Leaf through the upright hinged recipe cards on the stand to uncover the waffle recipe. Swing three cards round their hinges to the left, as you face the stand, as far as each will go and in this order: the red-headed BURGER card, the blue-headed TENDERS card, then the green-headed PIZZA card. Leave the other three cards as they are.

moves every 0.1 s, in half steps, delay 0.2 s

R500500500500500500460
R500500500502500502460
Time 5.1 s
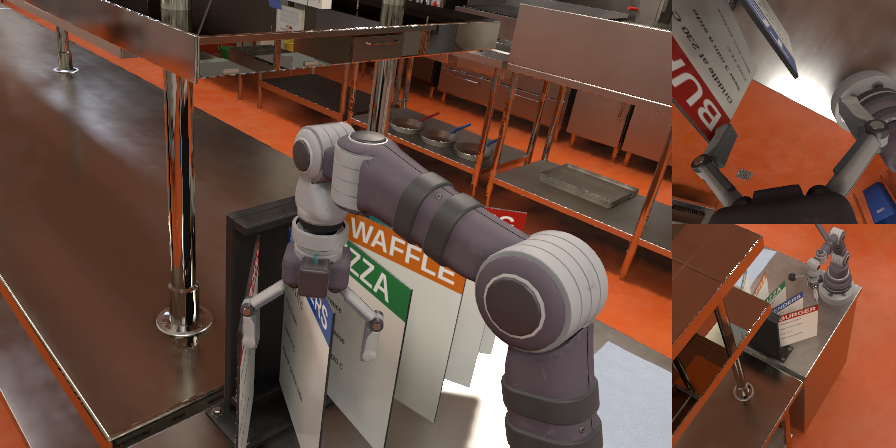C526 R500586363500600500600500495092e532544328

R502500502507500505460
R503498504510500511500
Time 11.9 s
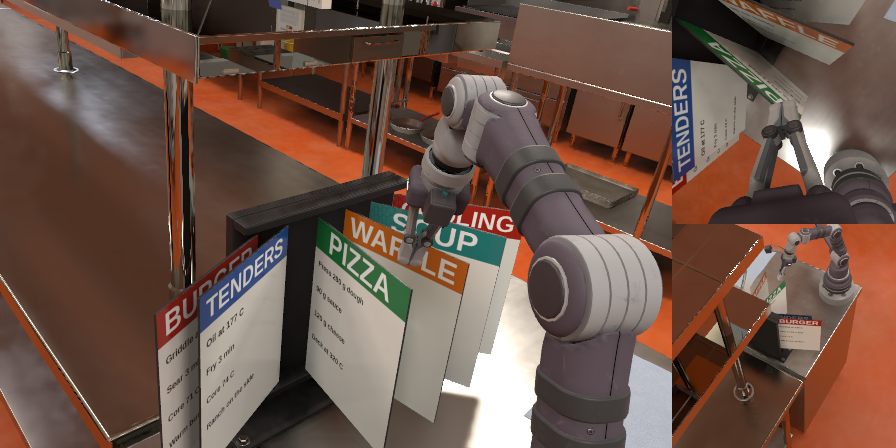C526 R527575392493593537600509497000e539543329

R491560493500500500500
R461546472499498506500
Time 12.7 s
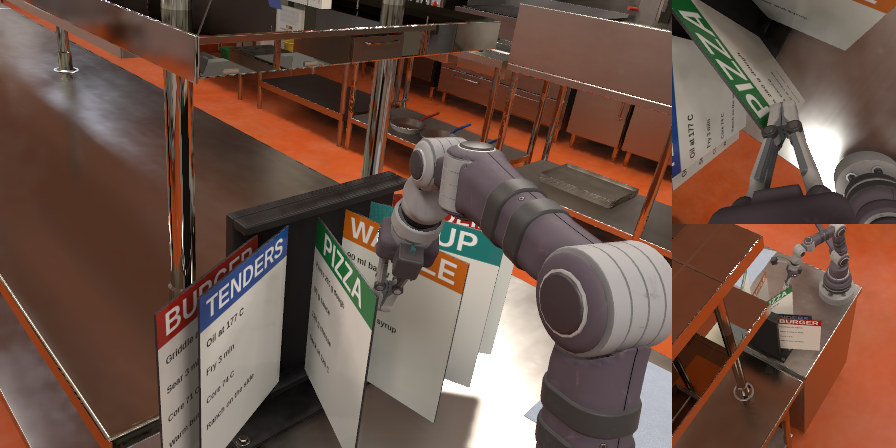C526 R513586384486593535599516497000e539542324

R388500494492498513500
R403500503493498509500
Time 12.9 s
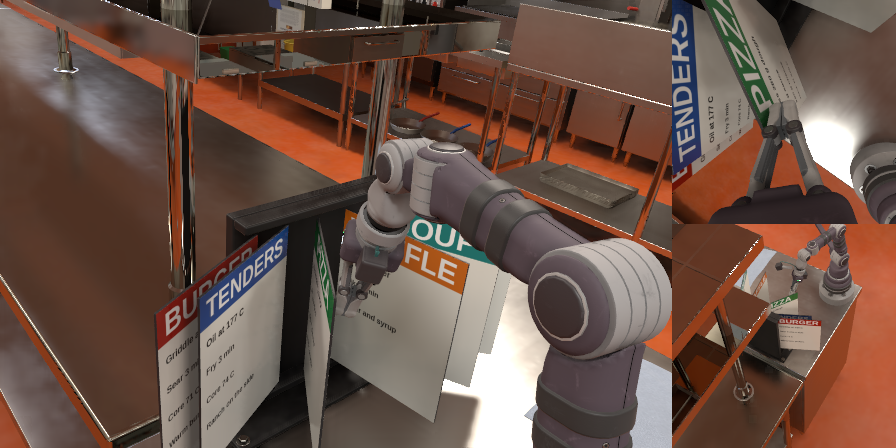C526 R504586382482593533598520498000e537542326

R420498509495498507500
R441498509497498505500
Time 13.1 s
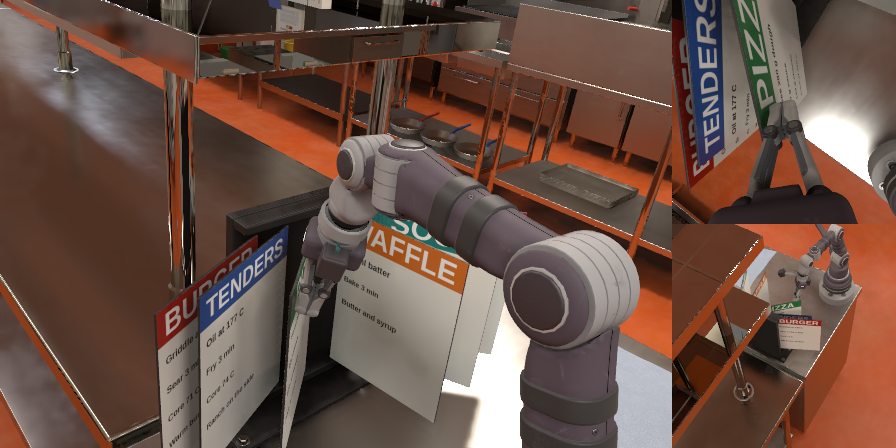C526 R495586382479593531597523498000e534544329

R459500509
R477500506
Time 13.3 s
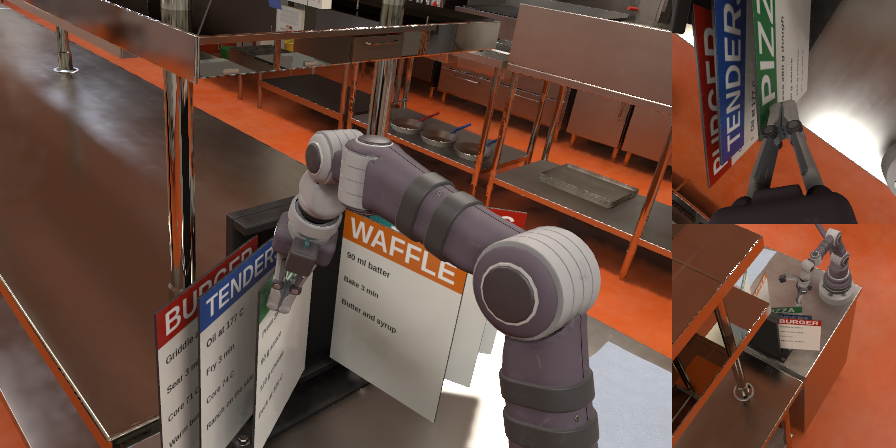C526 R490586383478593529597524498000e531545333

R490500504500500502500
hold
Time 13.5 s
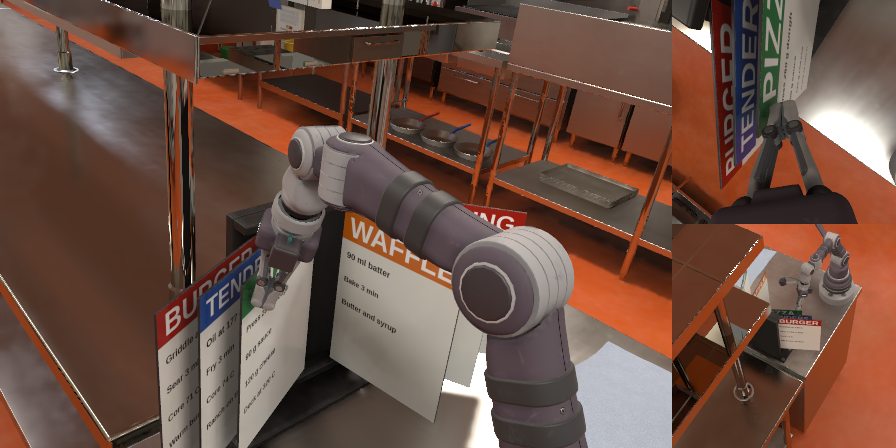C526 R487586383477593529597524499000e529546334

hold
hold
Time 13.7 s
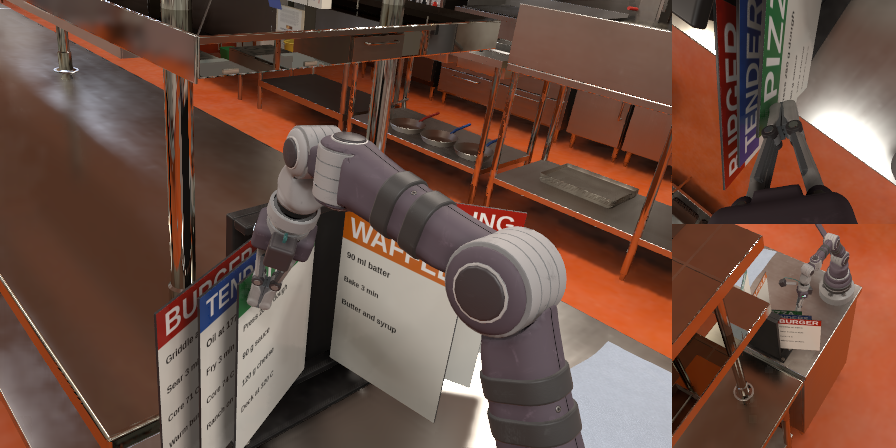C526 R487586383477593529597525498000e529546334

R508486497
R517472489
R529450477
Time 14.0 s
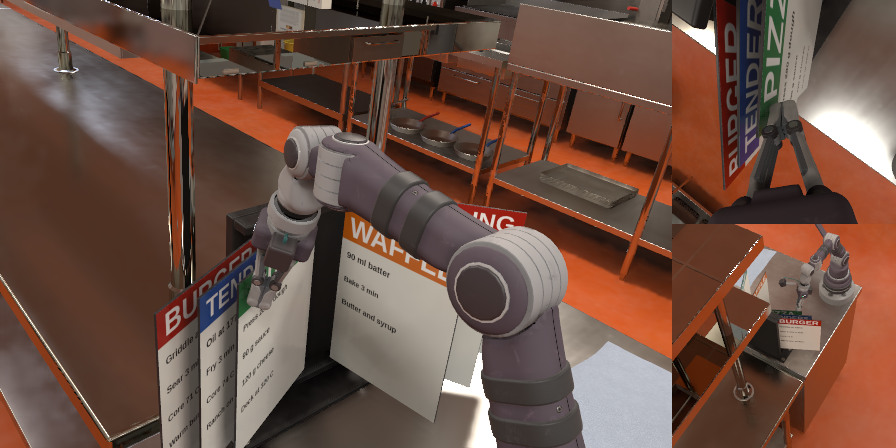C526 R487586383477593529597525498000e529546334

R537436464500500500540
R539428453500500500540
